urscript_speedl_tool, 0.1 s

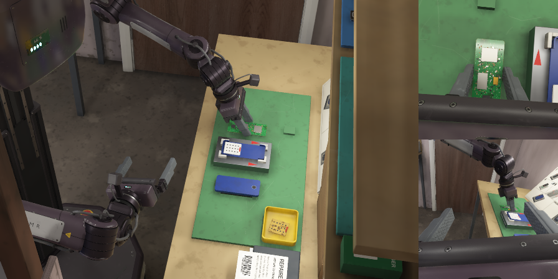R -110 1194 1010, 32 7 94, 90 -32 -28, 110. L 144 1346 1287, 47 88 -7, -15 0 -99, 45. Base. Camera 1369, 2 74 67, 100 -3 0

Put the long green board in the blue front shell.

speedl(in_tool([0.000, 0.000, 0.000, 0.00, 0.00, 0.00]), a=5) # right
rq_move(0) # right
speedl(in_tool([0.012, 0.005, -0.017, 0.00, 0.00, 0.00]), a=5) # left
rq_move(160) # left
set_base([0.000, 0.000, 0.00])
